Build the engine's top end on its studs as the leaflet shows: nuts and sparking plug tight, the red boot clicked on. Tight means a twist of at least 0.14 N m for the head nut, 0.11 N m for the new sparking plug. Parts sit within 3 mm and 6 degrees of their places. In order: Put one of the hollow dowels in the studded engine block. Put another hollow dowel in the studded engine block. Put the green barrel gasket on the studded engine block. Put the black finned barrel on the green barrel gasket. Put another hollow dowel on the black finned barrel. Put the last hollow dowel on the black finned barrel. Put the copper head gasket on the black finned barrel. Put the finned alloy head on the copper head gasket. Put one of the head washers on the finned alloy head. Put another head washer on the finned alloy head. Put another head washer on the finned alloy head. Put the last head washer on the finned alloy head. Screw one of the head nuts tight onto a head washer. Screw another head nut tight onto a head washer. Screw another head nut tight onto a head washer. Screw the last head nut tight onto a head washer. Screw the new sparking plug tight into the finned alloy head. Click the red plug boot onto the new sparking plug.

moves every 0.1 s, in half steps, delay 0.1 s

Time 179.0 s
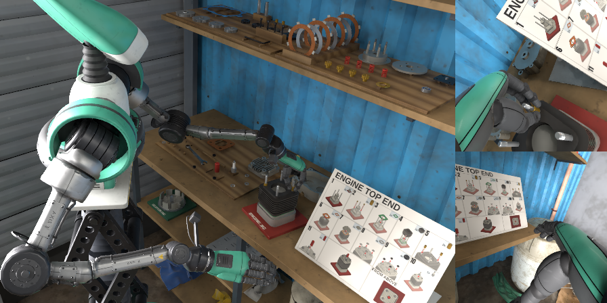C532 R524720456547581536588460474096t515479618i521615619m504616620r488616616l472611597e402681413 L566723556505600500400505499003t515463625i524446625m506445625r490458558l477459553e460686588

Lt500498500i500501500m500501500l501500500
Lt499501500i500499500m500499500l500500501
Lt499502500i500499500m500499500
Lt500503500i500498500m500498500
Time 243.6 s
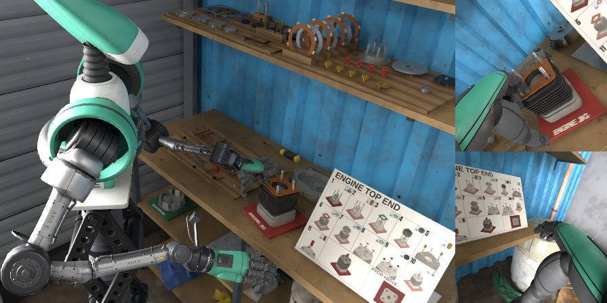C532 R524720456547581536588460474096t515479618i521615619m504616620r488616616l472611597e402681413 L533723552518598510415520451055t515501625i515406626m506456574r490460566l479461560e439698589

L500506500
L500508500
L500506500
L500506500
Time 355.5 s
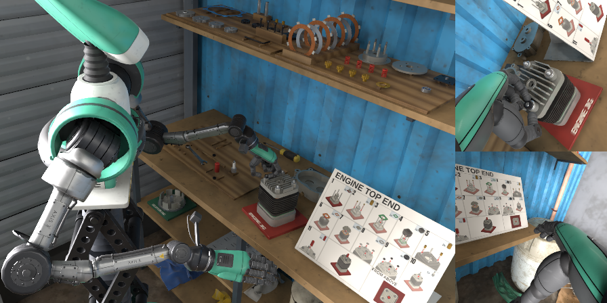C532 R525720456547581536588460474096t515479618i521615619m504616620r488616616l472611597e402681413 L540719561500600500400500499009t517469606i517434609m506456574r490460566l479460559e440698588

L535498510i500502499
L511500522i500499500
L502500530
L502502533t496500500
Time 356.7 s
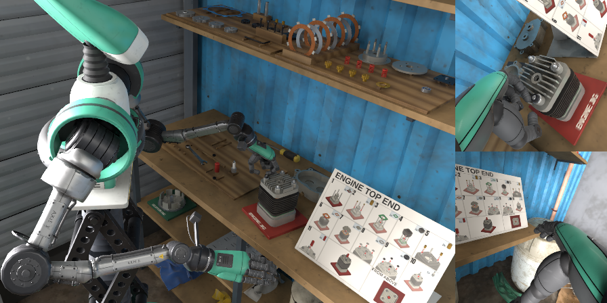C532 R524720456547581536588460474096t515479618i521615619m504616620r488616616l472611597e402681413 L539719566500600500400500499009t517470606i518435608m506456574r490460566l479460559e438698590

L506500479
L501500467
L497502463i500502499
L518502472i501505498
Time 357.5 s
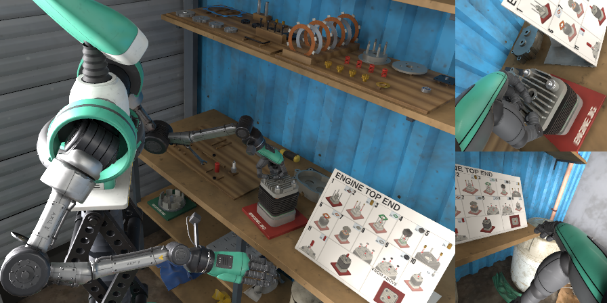C532 R524720455547581536588460474096t515479618i521615619m504616620r488616616l472611597e402681413 L546719560500600500400500499009t519471606i518437607m506457574r490460566l479460559e445697586

L500502534
L481506527t494500501
L457506521t491499500
L464506510t490499500
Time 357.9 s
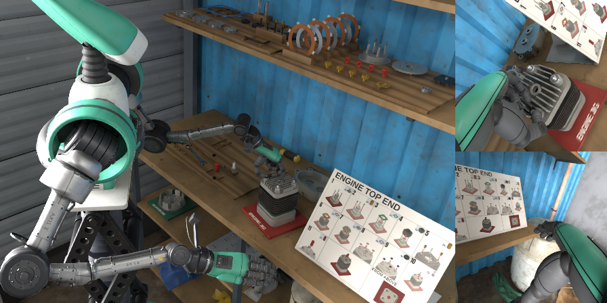C532 R525720455547581536588460474096t515479618i521615619m504616620r488616616l472611597e402681413 L542719565500600501400500499008t519470607i518437607m506456574r490460566l479460559e440698589

L487500488t498500500
L497500471t501500500i500501500
L497500466i500502500
L516500473i501504499
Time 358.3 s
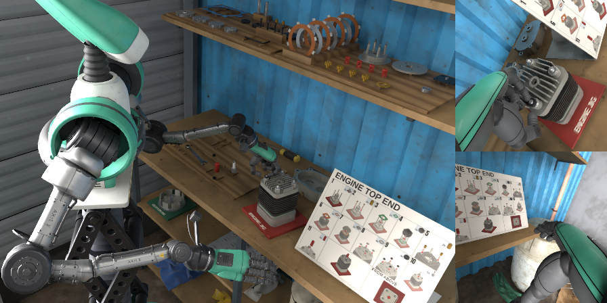C532 R525719457547581536588460474096t515479618i521615619m504616620r488616616l472611597e402681413 L540719563500600500400500499010t517470607i517432609m506456574r490460566l479460559e440698588

L542502491i501506499
L536498509i500502499
L511500522
L500500531i500499500
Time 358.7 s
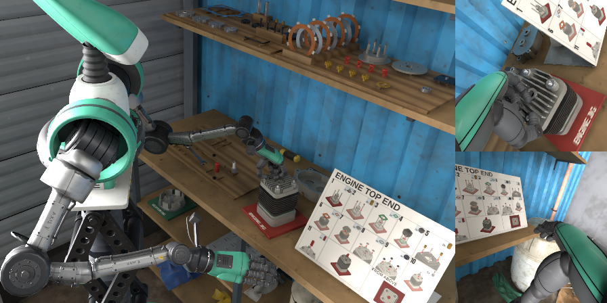C532 R524720455547581536588460474096t515479618i521615619m504616620r488616616l472611597e402681413 L546719561500600500400500499009t520471607i518437608m506457574r490460566l479460559e445697586

L502502533
L482504528
L457504523t491499499e460510524
L462504511t490500499
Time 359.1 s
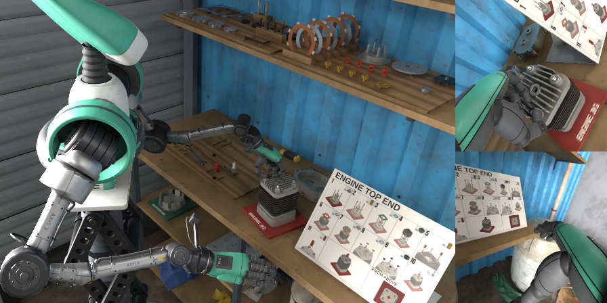C532 R524720455547580536588460474096t515479618i521615619m504616620r488616616l472611597e401681413 L543719564500600501400500499008t522470607i518436608m506456574r490460566l479460559e443697588

L487502488t497500500
L496500474t501500500
L496500467i500503499
L518500472
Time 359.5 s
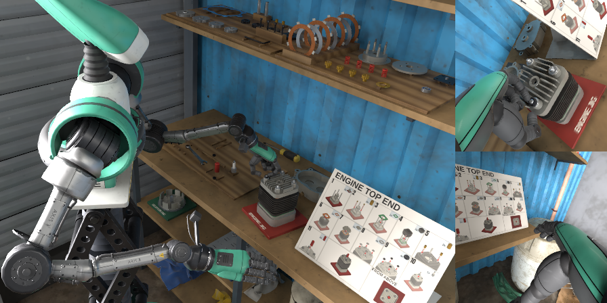C532 R525720456547581536588460474096t515479618i521615619m504616620r488616616l472611597e402681413 L540719562500600500400500499010t517469606i517432609m506456574r490460566l479460559e440698589

L542502488i501506498
L535498510
L511500522i500501500
L502500530i500499500
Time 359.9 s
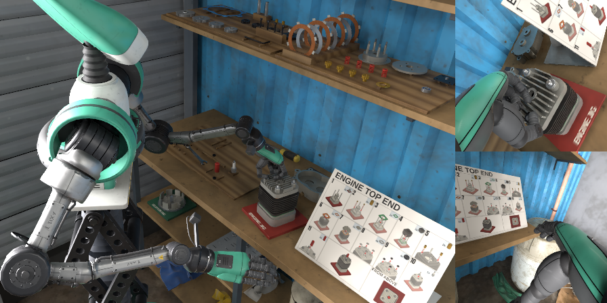C532 R524720455547581536588460474096t515479618i521615619m504616620r488616616l472611597e402681413 L546719561500600500400500499008t519470606i518437607m506457574r490460566l479460559e445697587

L502502533
L479504528t494500501
L456506522t493500500
L462506511
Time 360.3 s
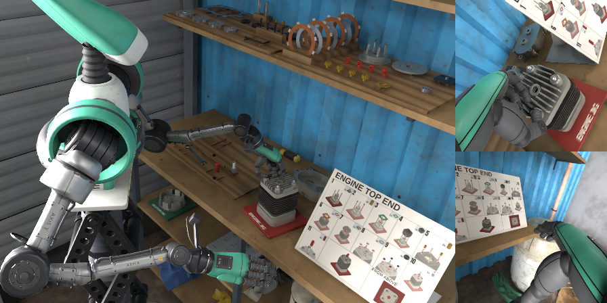C532 R524720455547580536588460474096t515479618i521615619m504616620r488616616l472611597e401681413 L543719564500600501400500499008t522469607i518436607m506456574r490460566l479460559e443697588

L487500488t497500500
L496500474t499500500i500503500
L497500469
L516502476t501500500i501505499
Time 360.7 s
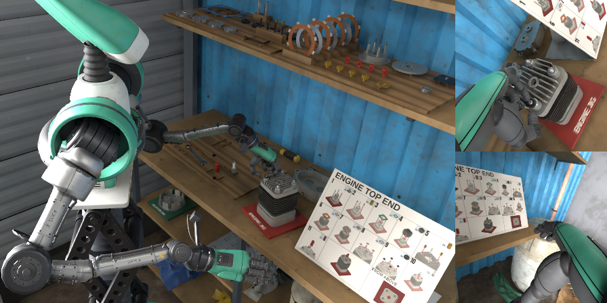C532 R525720456547581536588460474096t515479618i521615619m504616620r488616616l472611597e402681413 L540719562500600500400500499010t517470606i517433609m506456574r490460566l479460559e440698588

L539502490
L535498510i500502499
L512498521i500499500
L502500527
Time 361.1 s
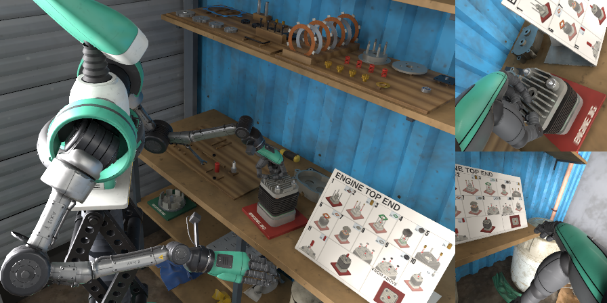C532 R524720455547581536588460474096t515479618i521615619m504616620r488616616l472611597e402681413 L546719561500600500400500499009t520470606i518437608m506457574r490460566l479460559e445697587

L500502531t496499500
L481504527
L456504522t491499500
L464504510t490499499
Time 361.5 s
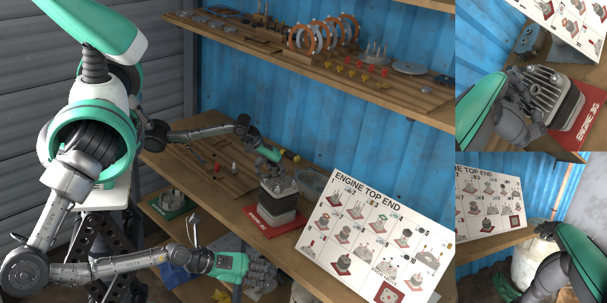C532 R525720455547581536588460474096t515479618i521615619m504616620r488616616l472611597e402681413 L542719565500600501400500499008t518470607i518436608m506456574r490460566l479460559e440698590

L487500488t498500500
L496502474t501500500
L497500466i500503499
L518500469i501505499
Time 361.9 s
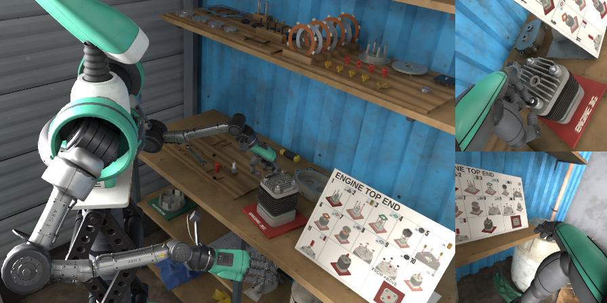C532 R525719457547581536588460474096t515479618i521615619m504616620r488616616l472611597e402681413 L540719564500600500400500498010t516470606i517433609m506456574r490460566l479460559e439698589

L542502485t501500500i501506498
L535498507
L510500521i500499500
L500500531
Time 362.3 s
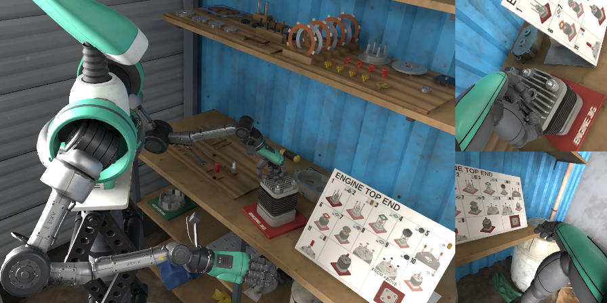C532 R524720455547581536588460474096t515479618i521615619m504616620r488616616l472611597e402681413 L546719560500600500400500499008t519470607i518437607m506457574r490460566l479460559e445697586

L500502534
L481504527t494500500
L457506523t491500500
L459504519t489502500
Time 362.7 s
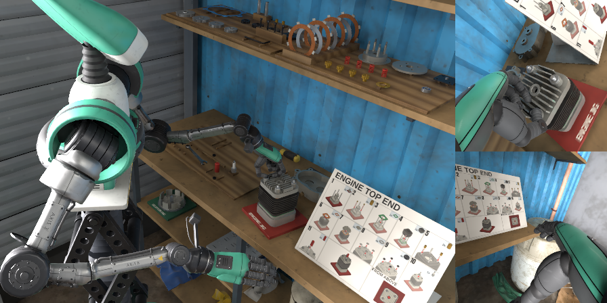C532 R525720455547581536588460474096t515479618i521615619m504616620r488616616l472611597e402681413 L542719565500600501400500499008t519469606i518436608m506456574r490460566l479460559e440698589

Lt496501500
Lt501500500
L499500496i500502499
hold
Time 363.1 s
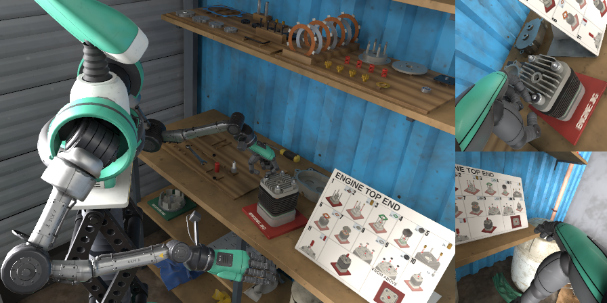C532 R524719456547581536588460474096t515479618i521615619m504616620r488616616l472611597e402681413 L539719566500600500400500499009t516470606i518435608m506456574r490460566l479460559e438698590

hold
L503500495500484500500t500501500
L505500490500466500500i500501500
L511498485500444500500e522498473
